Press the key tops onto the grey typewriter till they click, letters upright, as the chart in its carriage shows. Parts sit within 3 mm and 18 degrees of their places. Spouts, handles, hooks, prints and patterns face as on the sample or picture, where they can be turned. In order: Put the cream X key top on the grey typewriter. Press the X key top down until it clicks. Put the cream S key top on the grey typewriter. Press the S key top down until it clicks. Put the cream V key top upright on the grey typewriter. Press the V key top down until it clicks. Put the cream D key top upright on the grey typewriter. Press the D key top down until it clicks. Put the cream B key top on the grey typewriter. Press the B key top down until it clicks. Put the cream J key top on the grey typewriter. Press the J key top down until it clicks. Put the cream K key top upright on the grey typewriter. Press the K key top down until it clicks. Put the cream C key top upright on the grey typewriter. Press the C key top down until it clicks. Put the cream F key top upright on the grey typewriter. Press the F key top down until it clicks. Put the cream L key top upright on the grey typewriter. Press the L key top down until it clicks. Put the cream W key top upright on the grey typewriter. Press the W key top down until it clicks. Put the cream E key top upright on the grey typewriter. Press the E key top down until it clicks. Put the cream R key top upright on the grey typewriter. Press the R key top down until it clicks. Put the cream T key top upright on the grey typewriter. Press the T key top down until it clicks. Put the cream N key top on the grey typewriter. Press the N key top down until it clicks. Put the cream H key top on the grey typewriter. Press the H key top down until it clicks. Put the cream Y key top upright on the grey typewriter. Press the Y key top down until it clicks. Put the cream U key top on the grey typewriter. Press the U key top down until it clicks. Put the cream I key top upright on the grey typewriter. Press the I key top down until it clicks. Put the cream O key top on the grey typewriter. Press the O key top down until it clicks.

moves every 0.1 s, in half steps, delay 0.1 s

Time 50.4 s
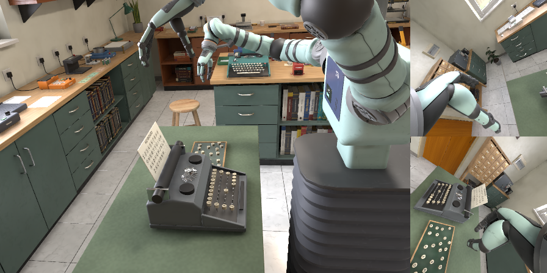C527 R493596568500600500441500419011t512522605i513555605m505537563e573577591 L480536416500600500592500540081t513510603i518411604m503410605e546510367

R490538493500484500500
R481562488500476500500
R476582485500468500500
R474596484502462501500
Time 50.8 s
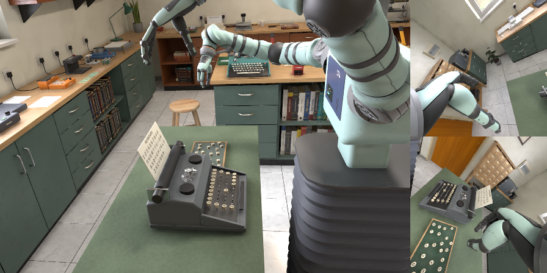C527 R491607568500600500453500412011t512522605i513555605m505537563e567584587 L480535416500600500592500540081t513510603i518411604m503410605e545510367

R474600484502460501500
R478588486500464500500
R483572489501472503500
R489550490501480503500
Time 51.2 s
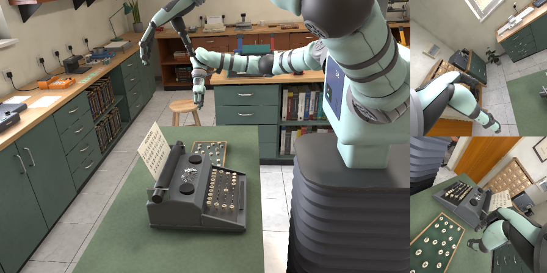C527 R485626565501600499477499403011t512522605i513555605m505537563e559590579 L480535416500600500592500540081t513510603i518411604m503410605e546510367

R495530493502488501500
R497514496502494501500
R501504498
hold
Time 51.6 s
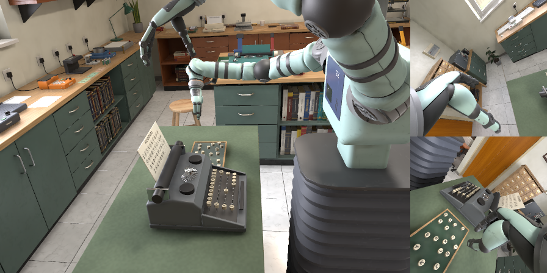C527 R483635564500600499488499401011t512522605i513555605m505537563e554593574 L480535416500600500592500540081t513510603i518411604m503410605e546510367

hold
hold
R501502498 L501504498
R501516498e493520496 L501518498e496518503
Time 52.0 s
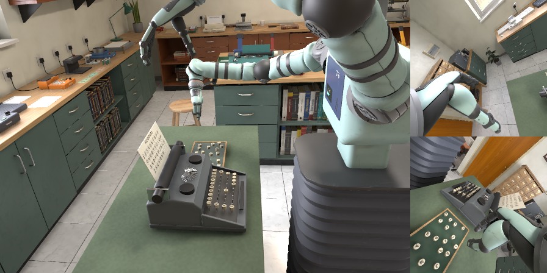C527 R483636564500600500488500401011t512522605i513555605m505537563e554593574 L480536416500600500592500540081t513510603i518411604m503410605e545510367

R501532498501500498500e494538499 L501534498e496534503
R503544499e496550503 L501544498e495544502
R501542498e497546505 L501542498e496542500
R503534499e500540509 L503532499e497538501
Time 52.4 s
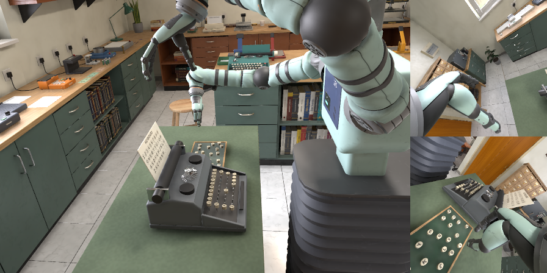C527 R483645564500600500488500401011t512522605i513555605m505537563e554603575 L479546416500600500592500540081t513510603i518411604m503410605e545519366

R504516500e499530511 L505518498e499528502
L508502497
L508494497
hold
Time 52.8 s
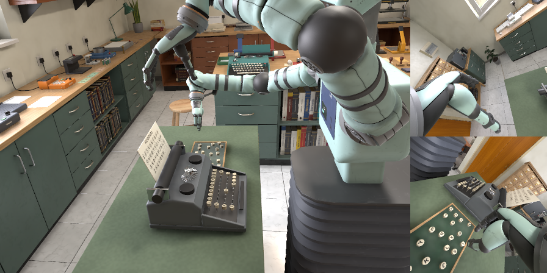C527 R483647564500600500488500401011t512522605i513555605m505537563e554607577 L480548416500600500592500540081t513510603i518411604m503410605e546522367

hold
hold
R502504496499510502500
R503510495499524502500
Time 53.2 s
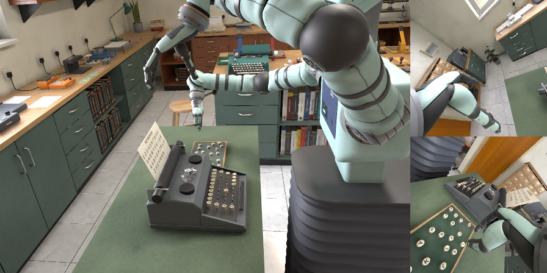C527 R483648563500600500485500401011t512522605i513555605m505537563e555607577 L480548416500600500592500540081t513510603i518411604m503410605e545522367

R505518496500540500500
R505524494500554500500
R506528492500566500500
R506532489499574502500
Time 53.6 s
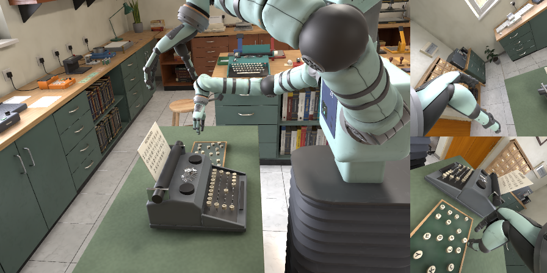C527 R484654562501600500448500415011t512522605i513555605m505537563e566613581 L480548416500600500592500540081t513510603i518411604m503410605e545522367

R506534489499576502500
R505534491499576502500
R506536489500574500500
R504534488500574500500e529536488
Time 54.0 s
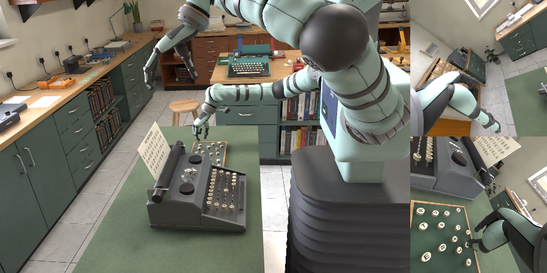C527 R485662560500600500410500457011t512522605i513555605m505537563e577619582 L480548416500600500592500540081t513510603i518411604m503410605e545522367

R503532490499574502500e521544477
R505530491499570502500e513544471
R504526493502560501500
R503524495502548501500
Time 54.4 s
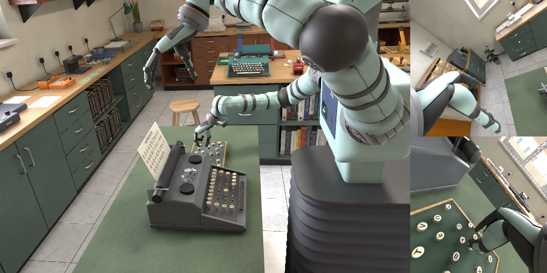C527 R485669559500600500400500507011t512522605i513555605m505537563e580628577 L480548416500600500592500540081t513510603i518411604m503410605e545522367

R503522495500530500500
R504520497500516500500
R503512499
hold
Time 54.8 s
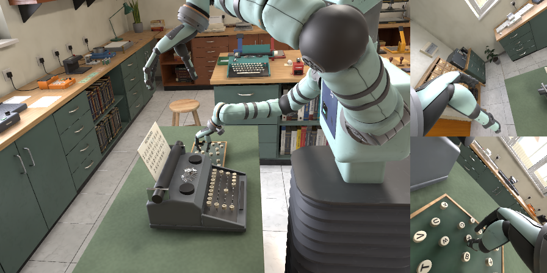C527 R485674558499600500403500523011t512522605i513555605m505537563e580632573 L480548416500600500592500540081t513510603i518411604m503410605e545522367

hold
hold
R502510501
R501520503501500498500
R502520501
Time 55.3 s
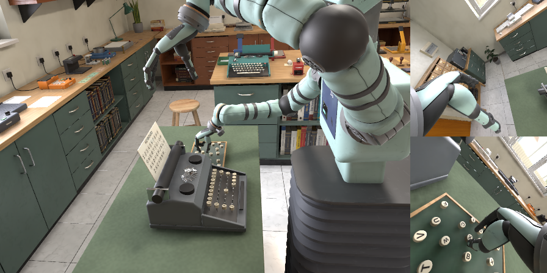C527 R485676558500600500403500522011t512522605i513555605m505537563e580633572 L480548416500600500592500540081t513510603i518411604m503410605e545522367

R501516498
R503508499
hold
hold
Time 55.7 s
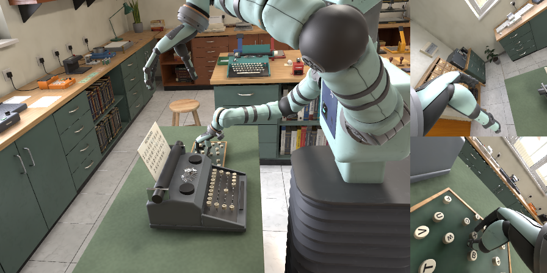C527 R485679558500600500403500523011t512522605i513555605m505537563e580633571 L480548416500600500592500540081t513510603i518411604m503410605e545522367

hold
Rt500506500i500496500
hold
Rt500506500i500496500
Rt500506500i500496500
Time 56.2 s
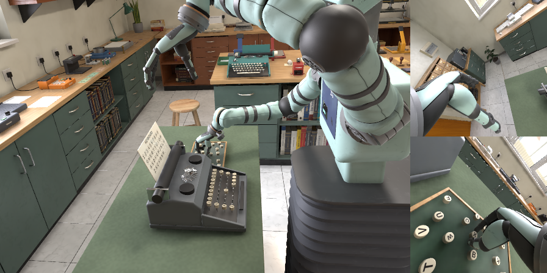C527 R485679559500600500403500523005t512527605i513552605m505537563e580633571 L480548416500600500592500540081t513510603i518411604m503410605e545522367

Rt500503499i500498499m500500499
Rt501505498i501495498m500500497
hold
Rt501507498i501494499m500500497
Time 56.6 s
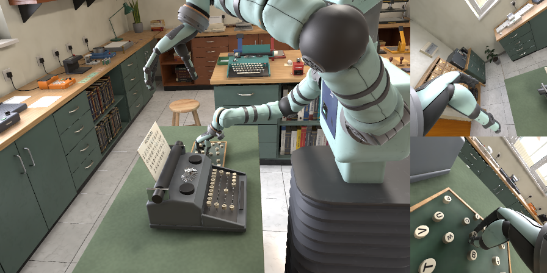C527 R485679558500600500403500523004t512528605i513551605m505537561e580633571 L480548416500600500592500540081t513510603i518411604m503410605e545522367

Rm500500497
hold
hold
R501480498m500500498
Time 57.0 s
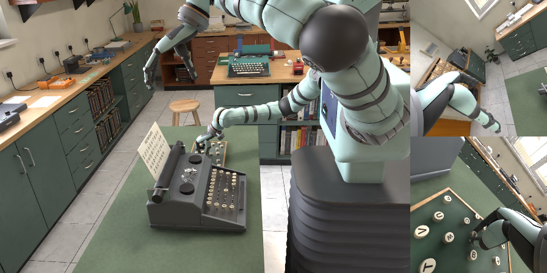C527 R485679558500600500403500523003t513529604i513552606m505537558e580633571 L480548416500600500592500540081t513510603i518411604m503410605e545522367

R505462494
R524454472
R546452447
R562458429
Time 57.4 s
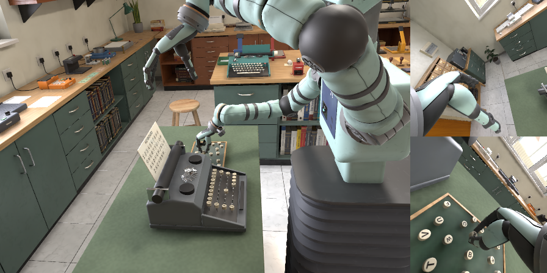C527 R489671554500600500403500522003t513529604i513552606m505537556e583633572 L480548416500600500592500540081t513510603i518411604m503410605e545522367

R571466417
R572470414
R572472414500498500500
R566476408
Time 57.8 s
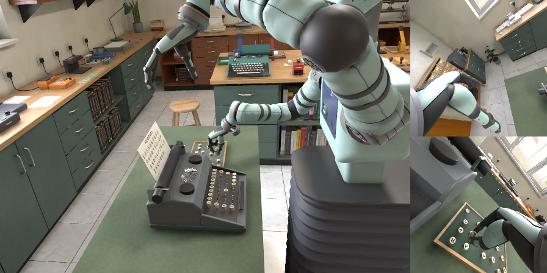C527 R504664537499600500403499522003t513529604i513552606m505537556e590639568 L480548416500600500592500540081t513510603i518411604m503410605e545522367

R556478403
R535486394
R516494388499498497500e466536414
R504498385e461528412
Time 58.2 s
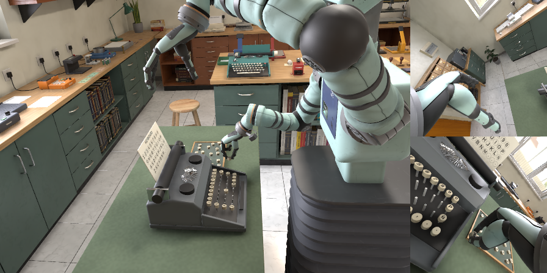C527 R513661518499600500402499522003t513529604i513552606m505537556e589646557 L480548416500600500592500540081t513510603i518411604m503410605e545522367

R497500385e461520407
R494500386e464514409
R496500387e468506411
R498500388499498502500e470500416
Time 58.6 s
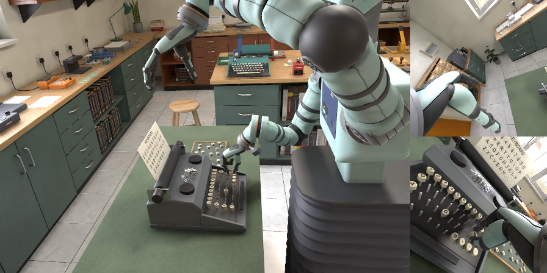C527 R512662489500600501402500521003t513529604i513552606m505537556e579651531 L480548416500600500592500540081t513510603i518411604m503410605e545522367

R500500394e471494422
R498502409e475492435
R499506429e472488458
R500514457498498499500e473490491
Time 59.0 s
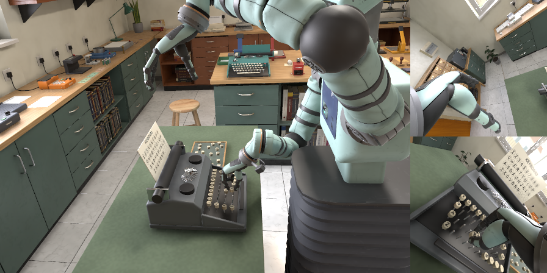C527 R511662467500600501402500521003t513529604i513552606m505537556e573649517 L480548415500600500592500540081t513510603i518411604m503410605e545522367

R501518485e481492510
R501512498
hold
Rt500505499i501493498m500500499
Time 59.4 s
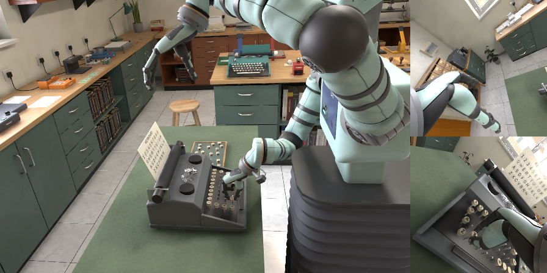C527 R511666463500600500402500520003t513529604i513552606m505537556e571648518 L480548416500600500592500540081t513510603i518411604m503410605e545522367

hold
hold
hold
hold
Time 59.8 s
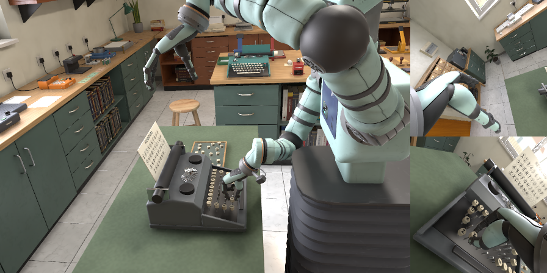C527 R511666463500600500402500520004t512528605i513551605m505537555e571648518 L480548416500600500592500540081t513510603i518411604m503410605e545522367

hold
R503498504
R503498504
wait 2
R503502504500504500500
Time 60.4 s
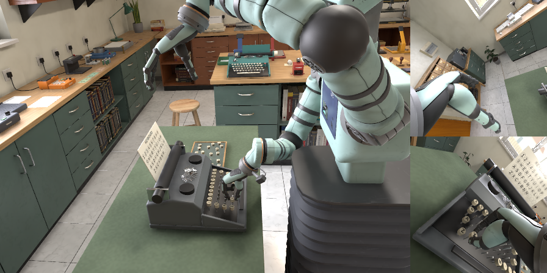C527 R511666463500600500402500520004t512528605i513551605m505537555e571648518 L480548416500600500592500540081t513510603i518411604m503410605e545522367

R503508504500506500500
R502512501499504502500
R502512501t502507498
hold
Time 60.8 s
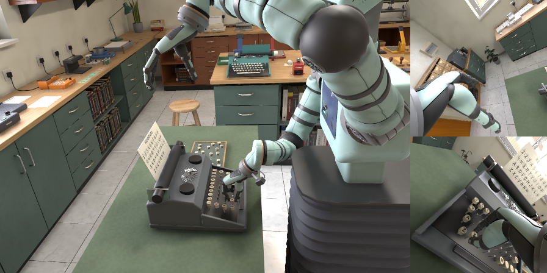C527 R511668463500600500403500523004t512528605i513551605m505537555e572649519 L480548416500600500592500540081t513510603i518411604m503410605e545522367

hold
hold
Rt500503499i500497499
Rt499500500i500499500
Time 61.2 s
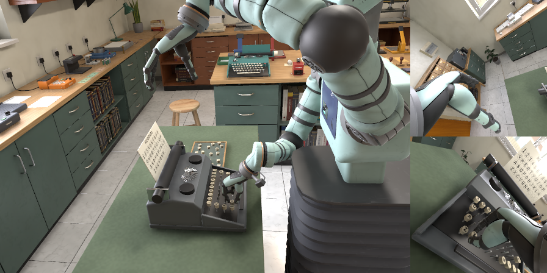C527 R511669464500600500403500523003t513528605i513551605m505537555e572649519 L480548416500600500592500540081t513510603i518411604m503410605e545522367

Rt500499500i500501500
Rt500499500i500502500
Rt500498500i500502500
Rt500497500i500503500
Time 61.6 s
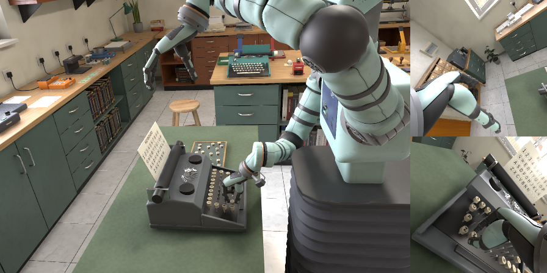C527 R511669464500600500403500523006t513526605i513553606m505537555e572649519 L480548416500600500592500540081t513510603i518411604m503410605e545522367

Rt500496500i500503500m500500501
Rm500500502
Rm500501503
Rm500501503
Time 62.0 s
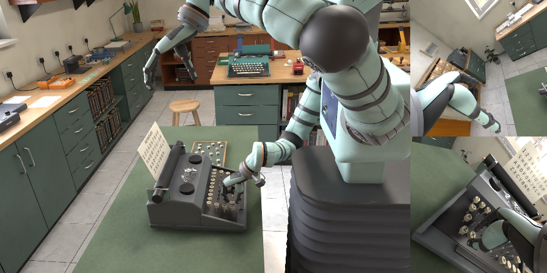C527 R511669464500600500403500523011t513523605i513556606m505537557e572649519 L480548416500600500592500540081t513510603i518411604m503410605e545522367

R504490502m500500502
R508476502501500503500m500500502
R517476502502500505500
R529488501502500510500m500500502
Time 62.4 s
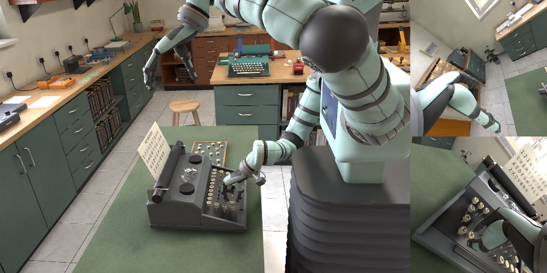C527 R512666464498600500403498523012t513522605i513556606m505538560e573649518 L480548416500600500592500540081t513510603i518411604m503410605e545522367

R526496502502500510500
R514498503
Rm500499501
hold
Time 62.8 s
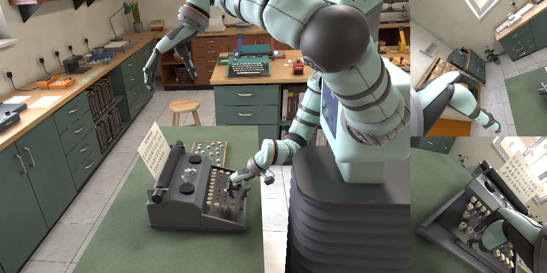C527 R516666464493600501403493523012t513522605i513556606m505538561e576650519 L480548416500600500592500540081t513510603i518411604m503410605e545522367

hold
Rm500500501
hold
R501502498e492498503
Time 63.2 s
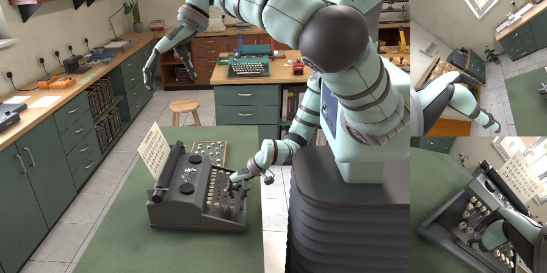C527 R516666464494600501403493523012t513522605i513556606m505537562e576650519 L480548416500600500592500540081t513510603i518411604m503410605e545522367

R499508493e488496501
R499512493e491496500
R500516496e495498504
R502518501e496500507
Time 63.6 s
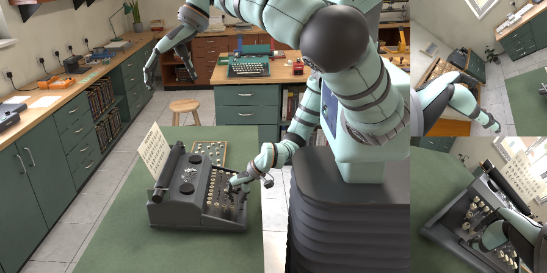C527 R515668462493600501403493523012t513522605i513556606m505537563e574650520 L480548416500600500592500540081t513510603i518411604m503410605e545522367

R504518502500500500500e497500510
R504520502
Ri500499500
R501520503
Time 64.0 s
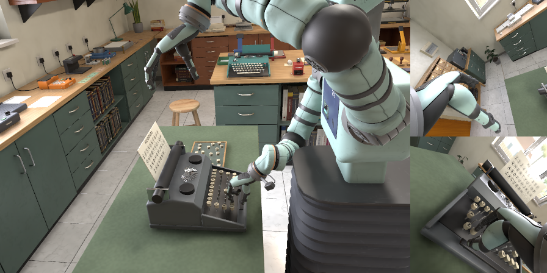C527 R515669462491600502403491523012t513522605i513557605m505537563e573649520 L481548416500600500592500540081t513510603i518411604m503410605e545522367

hold
hold
R504502502i500499501
R503484508
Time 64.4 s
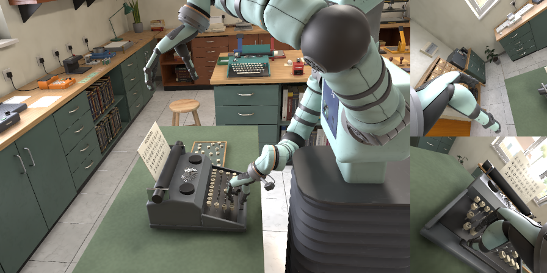C527 R515669462492600502403492523012t513522605i513557605m505537563e574650520 L480548416500600500592500540081t513510603i518411604m503410605e545522367

R500466534499504497500
R503456563499508497500e519506519
R504468590499510497500e522506543
R501486609499512497500e526506561
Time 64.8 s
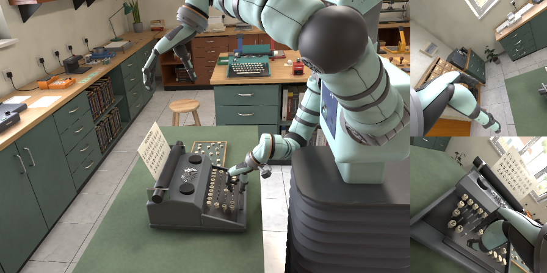C527 R515662475494600501404494527011t513522605i513555606m505537563e578651525 L480548415500600500592500540081t513510603i518411604m503410605e545522367

R500494615501512498500e529504569
R499496614500512500500e529498574
R499494614498512499500e529492574
R499494614501512498500e527488573
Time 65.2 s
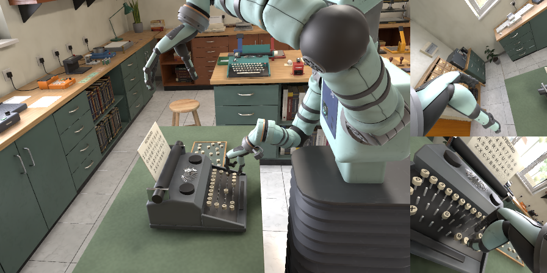C527 R515661500495600500407495536011t513522605i513555606m505537563e584651541 L480548416500600500592500540081t513510603i518411604m503410605e545522367

R497496614501512498500e525482572
R493498612501514498500e524476571
R475504607501514498500e508470565
R457510599501512498500e492468559
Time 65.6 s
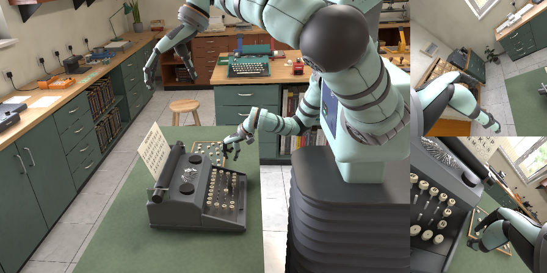C527 R512661524497600501411497545011t513522605i513555606m505537563e589646557 L480548416500600500592500540081t513510603i518411604m503410605e545522367

R441514591501512498500
R430518585500512500500
R428520582498512499500
R428518582500512500500
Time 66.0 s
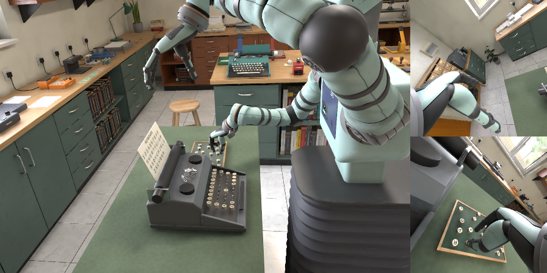C527 R497666544499600500415499553011t513522605i513555606m505537563e582639565 L480548416500600500592500540081t513510603i518411604m503410605e545522367

R429518580500512500500
R433518576500512500500e452470513
R443516565500510500500
R452516552500506500500
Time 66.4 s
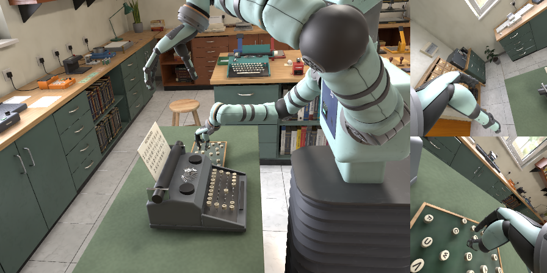C527 R482670561500600499420500560011t513522605i513555606m505537563e573633568 L480548416500600500592500540081t513510603i518411604m503410605e545522367

R470516532502504501500
R488516514
R498510504
R501502498
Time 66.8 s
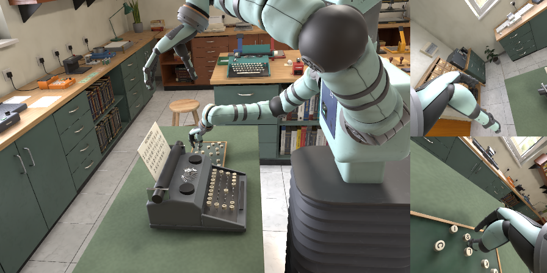C527 R478674566500600500421500561011t513522605i513555606m505537563e570631568 L480548416500600500592500540081t513510603i518411604m503410605e545522367

hold
R501498498
hold
hold
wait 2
